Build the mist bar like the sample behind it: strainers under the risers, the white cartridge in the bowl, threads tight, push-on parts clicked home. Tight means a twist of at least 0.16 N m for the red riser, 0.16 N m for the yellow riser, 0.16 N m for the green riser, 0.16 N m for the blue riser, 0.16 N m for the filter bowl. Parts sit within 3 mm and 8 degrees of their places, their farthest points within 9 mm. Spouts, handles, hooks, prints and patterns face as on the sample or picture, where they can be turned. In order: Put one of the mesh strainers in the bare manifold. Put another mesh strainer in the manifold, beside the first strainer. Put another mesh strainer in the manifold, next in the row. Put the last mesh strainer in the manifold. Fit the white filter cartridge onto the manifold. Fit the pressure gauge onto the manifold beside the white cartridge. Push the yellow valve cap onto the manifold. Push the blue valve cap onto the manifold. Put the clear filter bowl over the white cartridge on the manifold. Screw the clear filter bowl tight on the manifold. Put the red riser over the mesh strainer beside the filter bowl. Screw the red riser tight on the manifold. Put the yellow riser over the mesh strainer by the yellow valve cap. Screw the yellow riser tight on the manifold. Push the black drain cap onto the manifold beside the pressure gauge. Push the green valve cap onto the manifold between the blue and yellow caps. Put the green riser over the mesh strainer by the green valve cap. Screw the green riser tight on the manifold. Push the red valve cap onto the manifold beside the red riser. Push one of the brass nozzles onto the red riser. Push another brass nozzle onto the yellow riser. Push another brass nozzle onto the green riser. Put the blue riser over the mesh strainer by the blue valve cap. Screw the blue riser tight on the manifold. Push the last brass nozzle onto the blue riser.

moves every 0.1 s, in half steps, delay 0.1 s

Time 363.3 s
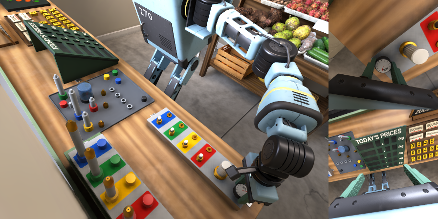C547 R408551461500600499432500573110e391532528 L573631296497600499514501599045e592566371

hold
hold
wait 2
L500486500
L501468503503500499500
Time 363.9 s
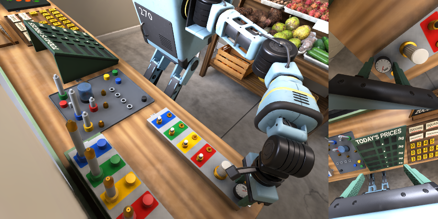C547 R408551461500600499432500573110e391532528 L573630296497600499514501599052e592566371

L496444507503498499500
L486428513500494500500
L467430535500484500500
L448446557500476500485
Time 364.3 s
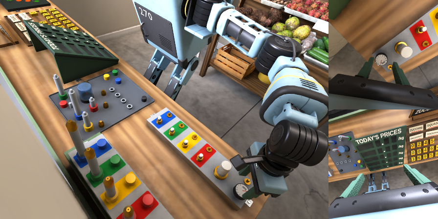C547 R408551461500600499432500573110e391532528 L569616300498600500508500600052e596563373

L435472570500470500500
L429494576500468500500
L427508577502466501500
L426510579502466501500
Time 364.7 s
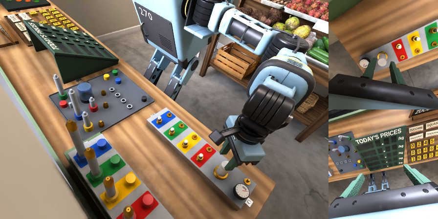C547 R408551461500600499432500573110e391532528 L555613316498600499485501599037e602563377

L426510579502466501500
L426512579502466501500
L424512578502466501500
L424510578502468501500
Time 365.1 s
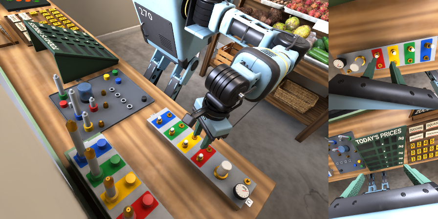C547 R408551461500600499432500573110e391532528 L539615332499600499461501592037e602563378

L426510579502468501500
L428510580502466501500
L426510579502466501500e467494476
L427508577502466501500e456494475
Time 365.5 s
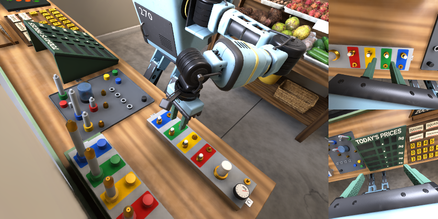C547 R408551461500600499432500573110e391532528 L525616347499600499443500582037e599564375

L428508575502466501500e453492474
L429512578502466501500e442498473
L427508577500466500500e434498471
L427510577502466501500
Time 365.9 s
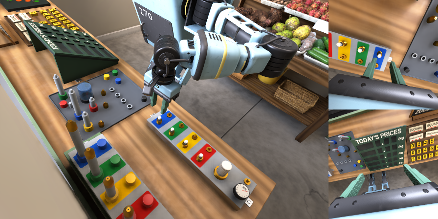C547 R408551461499600499432500573110e391532528 L508619366499600499422500563037e585562368

L427510577502466501500
L427510577502466501500
L427510577500466500500
L427510577500466500500e402498486
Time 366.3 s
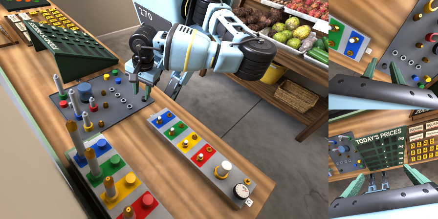C547 R408551461500600499432500573110e391532528 L494620380499600500410499544037e572563364

L427512577502466501500e398498493
L427512577502466501500e397502499
L427514577500466500500
L428514575500466500500
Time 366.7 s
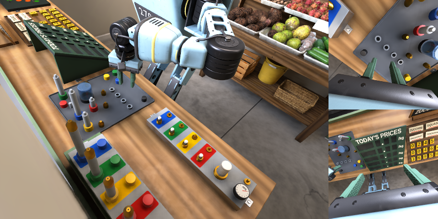C547 R408551461500600499432500573110e391532528 L476623399500600500402500518037e543563362

L428516575499466502500
L428520575501466503500e400512529
L429524576502468501500e403512536
L435526570500470500500
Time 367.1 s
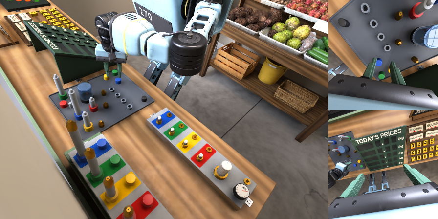C547 R408551461499600499432500573110e391532528 L460627415500600500400500493037e521566368

L451528551500478500500
L471526530501486503500
L489520512
L496514503
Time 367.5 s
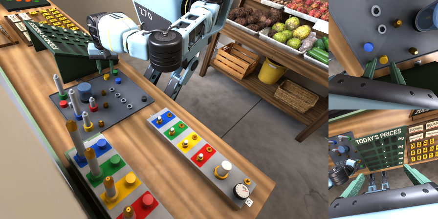C547 R408551461500600499432500573110e391532528 L453633423499600501402500481037e512570373

L500508500
L500504500
L500502500
hold
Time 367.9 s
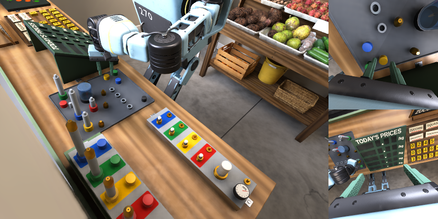C547 R408551461500600499432500573110e391532528 L453634423499600501402499482037e512571373

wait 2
L500508500
L500518500
L500522500
L500522500
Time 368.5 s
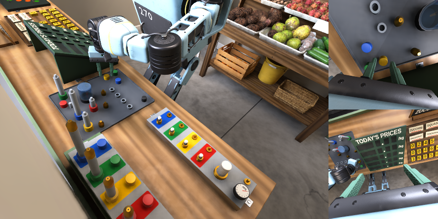C547 R408551461500600499432500573110e391532528 L453637423499600501402499482037e512573373

L500516500
L500510500
L500504500
L500504500
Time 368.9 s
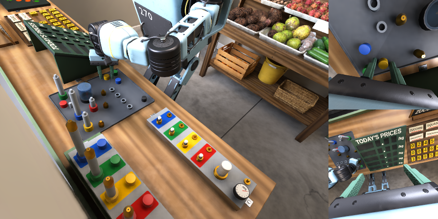C547 R408551461500600499432500573110e391532528 L453640423499600501402499482037e512574374

L500502500500500500479
hold
hold
hold
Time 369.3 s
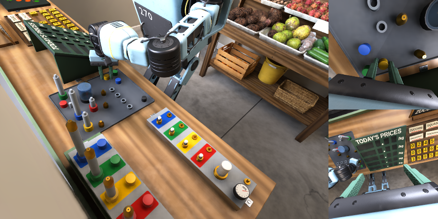C547 R408551461500600499432500573110e391532528 L453640423499600501402499482025e512574374

hold
hold
L500486500
L504472497
L517456484498502499500e519468485
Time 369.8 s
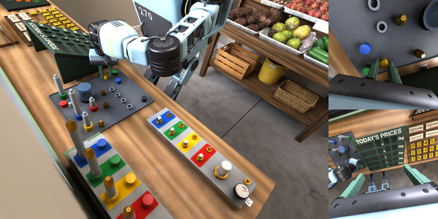C547 R408551461500600499432500573110e391532528 L453637423499600501402499482025e512573373

L536446469500504500500e540460475
L556448452500508500500
L570462442501510498500
L577476434501510498500
